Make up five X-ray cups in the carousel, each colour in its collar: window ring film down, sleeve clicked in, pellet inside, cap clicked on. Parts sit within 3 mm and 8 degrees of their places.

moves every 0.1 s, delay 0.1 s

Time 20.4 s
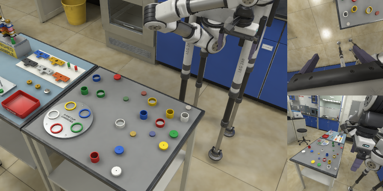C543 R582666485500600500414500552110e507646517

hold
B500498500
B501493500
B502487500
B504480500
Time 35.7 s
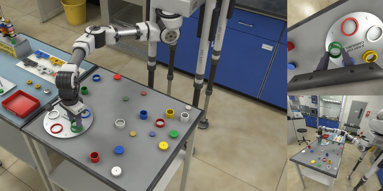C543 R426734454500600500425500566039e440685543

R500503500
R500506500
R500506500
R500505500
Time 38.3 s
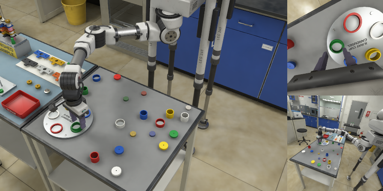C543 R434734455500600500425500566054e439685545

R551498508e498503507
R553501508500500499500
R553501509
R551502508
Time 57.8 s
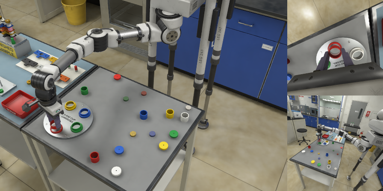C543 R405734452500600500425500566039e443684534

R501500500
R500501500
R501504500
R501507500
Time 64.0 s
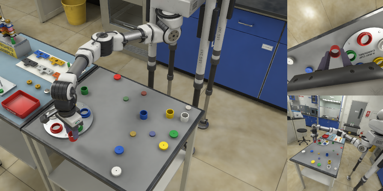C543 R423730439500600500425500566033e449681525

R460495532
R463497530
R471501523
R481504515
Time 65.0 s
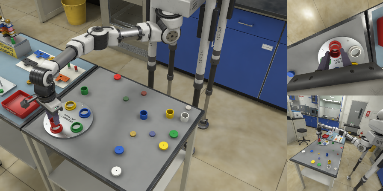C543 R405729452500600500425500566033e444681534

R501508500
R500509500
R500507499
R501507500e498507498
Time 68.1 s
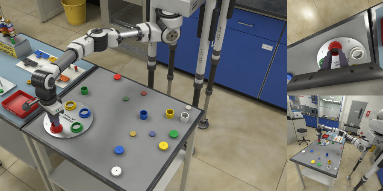C543 R406733452500600500425500566022e443684535

R500509500
R500512500
R500515500
R500517500
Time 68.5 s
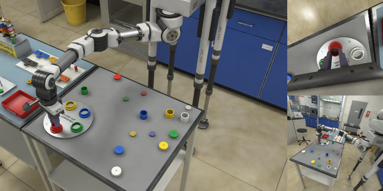C543 R406734452500600499425500566022e443685535

R500517500
R500517500
hold
hold
R500506500
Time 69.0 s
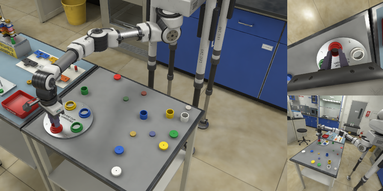C543 R406734452499600499425500566022e443685535

R502497500501500499526
R511495502
R522495505
R536497508
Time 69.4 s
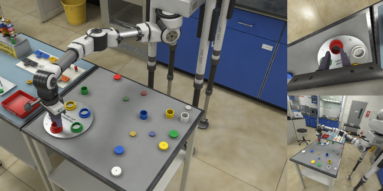C543 R410733453500600500425500566045e442684538

R547499510
R553499511
R555499512
R557499512
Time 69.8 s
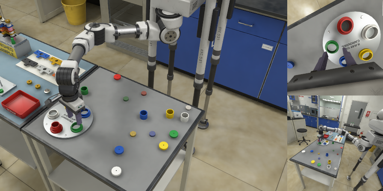C543 R431732458499600499425500566048e438683548

R557499512
R556499512501500499500
R556499512
R557499512
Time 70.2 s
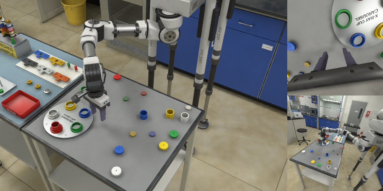C543 R455732464499600500425500566048e438683552

R557499512
R556498511
R556499511e502500490
R555500511500500499500
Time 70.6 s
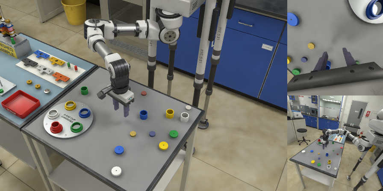C543 R479731469499600500425499566048e438681550

R551502511
R538504508
R525506505
R512505502
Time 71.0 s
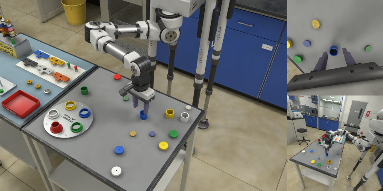C543 R495732473499600500425500566048e440681544

R504502501
hold
R500500500500500499500
R499501500
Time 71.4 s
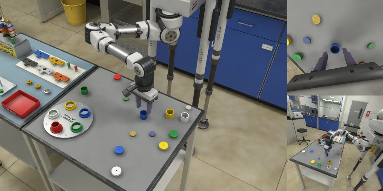C543 R497733473500600500425500566048e440681544

R499508500
R499515500
R500514500
R500509500500500500482
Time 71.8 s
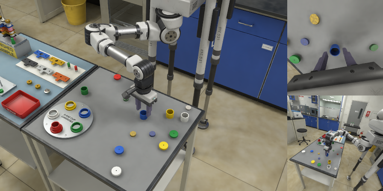C543 R496737473500600500425500566048e440684544

R500505500
R500503500
hold
hold
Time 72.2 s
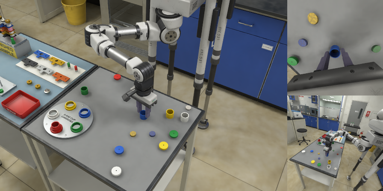C543 R496739473500600500425500566034e440685544

hold
hold
R500500500500500500496
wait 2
R500494500
R497488500
R484484500
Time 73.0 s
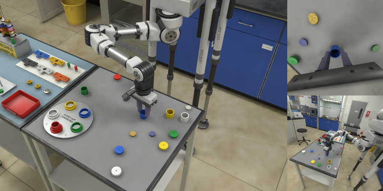C543 R496736473500600500425500566033e440683544

R469485501
R457488501
R451491501
R449494501
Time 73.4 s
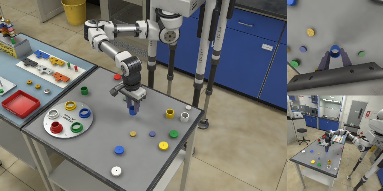C543 R480731473501600500425501566033e437682553

R449495502
R449495502
R449495502500500501500
R449495501
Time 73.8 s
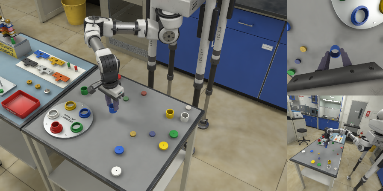C543 R458729474501600500425501566033e436682561

R449495501
R451496502
R455498502
R467502501
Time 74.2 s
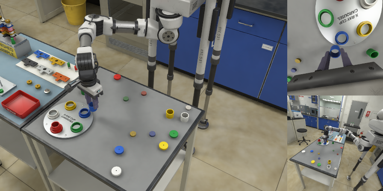C543 R437727474501600500425501566033e436682564

R479505500
R490504500
hold
R500500500
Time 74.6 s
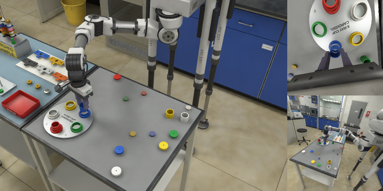C543 R432729474501600500425500566033e436683564

hold
R500501500
R500504500
R500507500
R501508500
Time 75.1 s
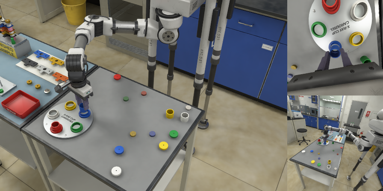C543 R431730474500600500425500566033e436684564

R501507500
R500507500
R500508500
R500508500
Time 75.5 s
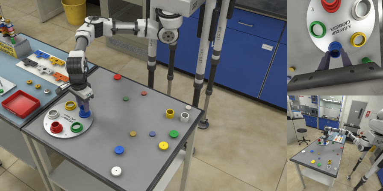C543 R432734474501600500425500566033e435685564

R500507500
hold
hold
R500501500500500500510
R500500500500500500508
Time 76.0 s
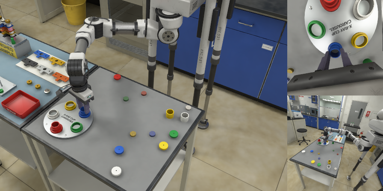C543 R432735474501600500425500566033e435686564

hold
hold
hold
R500495500
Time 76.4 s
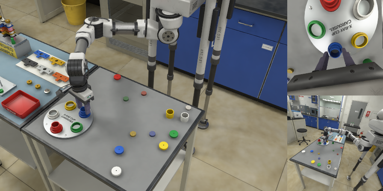C543 R432735474501600500425501567041e435686564

R500490500
R500490500
R500495500500500500481
R500500500
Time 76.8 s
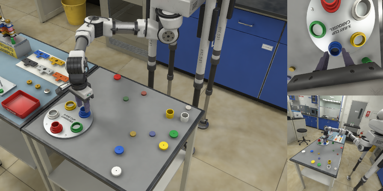C543 R432732474500600500425500566034e436684564

R500502500
hold
R500501500
hold
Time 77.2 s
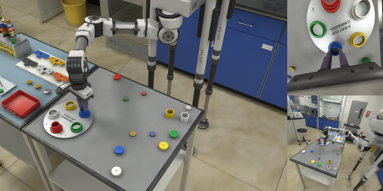C543 R432733474500600500425500566022e435685564

hold
R500503500
R500506500
R500509500
R500512500
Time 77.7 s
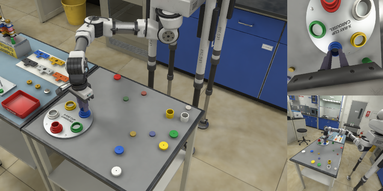C543 R432733474500600500425501567022e435685564

R500515500
R500516500
R500517500
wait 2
R500506500
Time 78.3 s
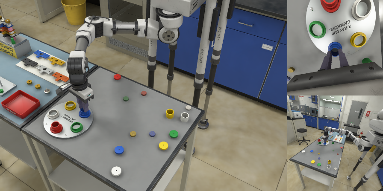C543 R432734474500600499425500567022e435685564

R502497500501500500526
R509495500
R519495500e500500500
R532498500e500502498
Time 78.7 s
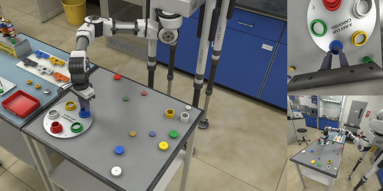C543 R435732474499600500425500567037e436685564

R542500499500500499500
R549499499
R551498500
R552499500
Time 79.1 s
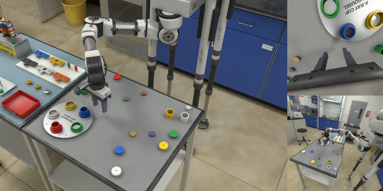C543 R455732475500600500425500567048e436684562

R552499500
R552499499
R551499499
R552500500
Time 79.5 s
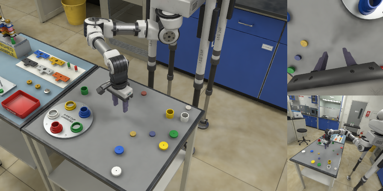C543 R477731475499600500425500567048e437682555

R552500500
R552499500
R552499499500500499500
R551499499
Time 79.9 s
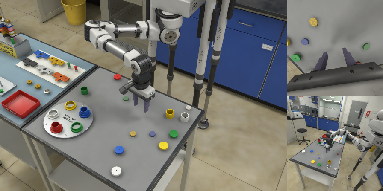C543 R499731475500600500425500567048e440680543

R550499500
R549501500
R545503500
R534505500
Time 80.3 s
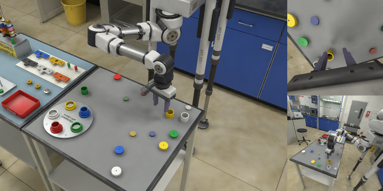C543 R520731475500600500425500567048e447677529

R521506500
R510504500
hold
hold
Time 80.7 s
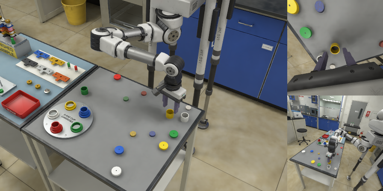C543 R525733475500600500425500567048e450677525

hold
R500508499
R500516499
R500515500
R499509500500500500482
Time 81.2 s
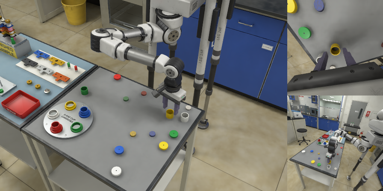C543 R525737475500600500425500567048e449680524

R499505500
hold
R500501500
hold
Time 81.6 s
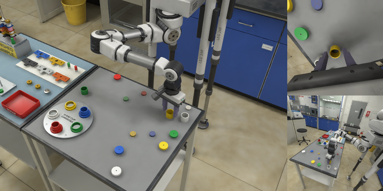C543 R525739475500600500425500567034e449680524

hold
hold
R500500500500500500497
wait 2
R500494500
R498488501
R484484502
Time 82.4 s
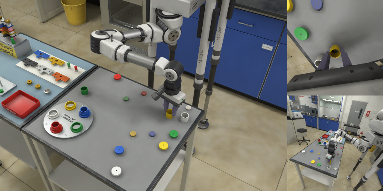C543 R525737475500600500425500567033e449679525

R468484503
R455487504
R450492505e482505539
R447495506e484508539
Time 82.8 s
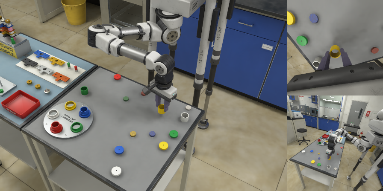C543 R511731476500600500425500567033e442679539

R447496506
R447496506
R447497505
R447497505
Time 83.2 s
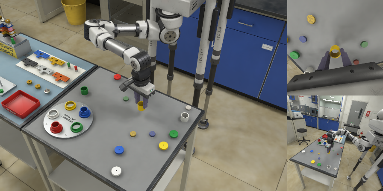C543 R488729478501600500425501567033e437682555

R447496506
R447496506
R447496506
R447496506
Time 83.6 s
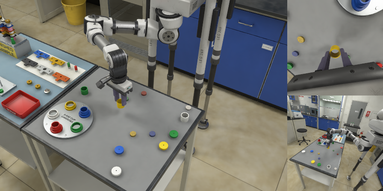C543 R466728481501600500425501567033e436683566

R447496505500500501500
R447496505
R447496506
R447496506
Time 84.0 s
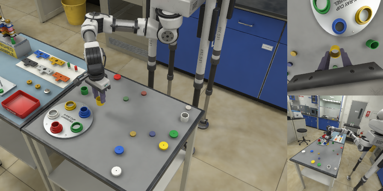C543 R443726483501600500425501567033e435683572

R447497506
R449500505
R454503505500500501500
R467508503
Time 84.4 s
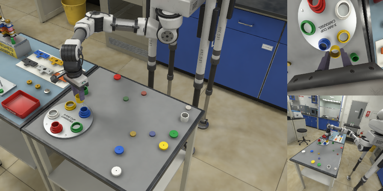C543 R421726485501600500425501567033e435683573

R481511501
R492508500
hold
hold
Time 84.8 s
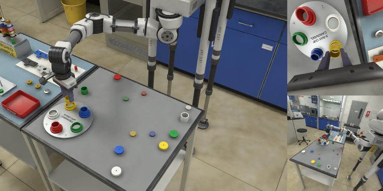C543 R414729485501600500425500567033e435685572

hold
hold
R500504500
R500507500
R500508500
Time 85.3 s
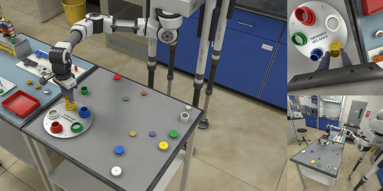C543 R414730485500600500425500567033e435685572

R500507500
R500507500
R500508500
R500508500
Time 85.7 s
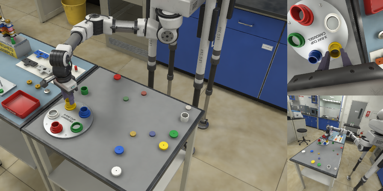C543 R414734485500600500425500567033e435687573

R500507500
hold
hold
R500501500
hold
R500501500500500500508
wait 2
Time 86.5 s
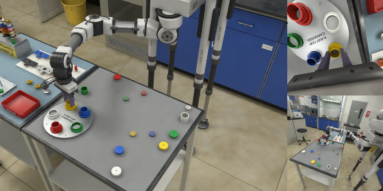C543 R414735485500600500425500567033e435688573

hold
hold
hold
R500499500
R500494500
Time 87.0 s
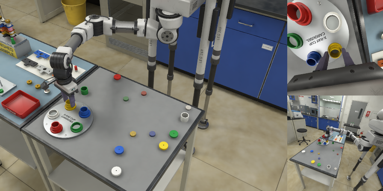C543 R414736485500600500425500567041e435688573

R501490501
R501491501
R500495500500500500481
R500499500
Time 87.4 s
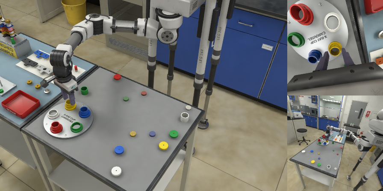C543 R414732486500600500425500567041e435686573

R500501500
R500502500
hold
hold
